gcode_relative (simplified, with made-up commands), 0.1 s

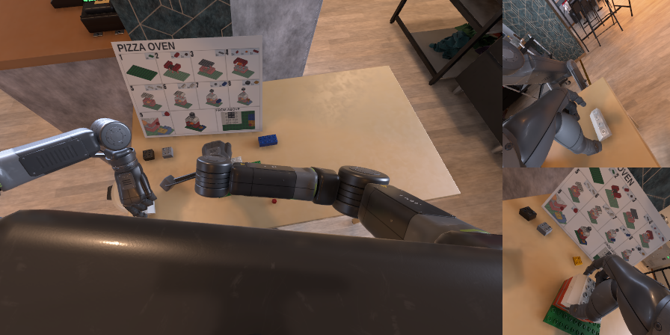R 307 128 89, 4 -7 -100, 95 31 1, 40, tips 20 6 125, 21 78 126, 6 45 63, -10 43 56, -22 42 51. L 196 338 53, 0 0 -100, 95 31 0, 51, tips 15 -2 125, 15 -92 126, 6 -43 74, -10 -40 66, -21 -39 59. Base. Head 5 66. Camera 52 7 693, 40 3 -92, 9 -100 0

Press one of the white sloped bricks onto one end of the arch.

T1 G91 G1 X-0.4 Y0.0 Z-2.2 A-0.2 B0.0 C0.0 S25.2
T1 M100 (thumb) -2.1 -0.5 -0.1
T2 G91 G1 X0.0 Y0.0 Z0.0 A0.0 B0.0 C0.0 S51.3
